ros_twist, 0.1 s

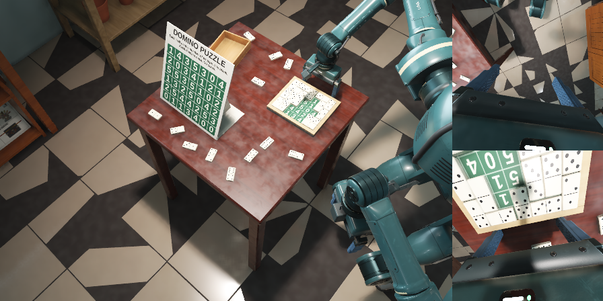R 242 -444 738, -1 -1 -100, 64 -77 0, 110. L 395 131 960, 0 0 -100, 0 100 0, 110. Base. Camera 690 407 1879, -6 -50 -86, -98 18 -4

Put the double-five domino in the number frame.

right_twist: {linear: {x: 0.061, y: 0.071, z: 0.000}, angular: {x: 0.00, y: 0.00, z: -0.09}}
right_gripper: {position: 0.110}
left_twist: {linear: {x: 0.000, y: 0.000, z: 0.000}, angular: {x: 0.00, y: 0.00, z: 0.00}}
left_gripper: {position: 0.110}
cmd_vel: {linear: {x: 0.000, y: 0.000}, angular: {z: 0.00}}
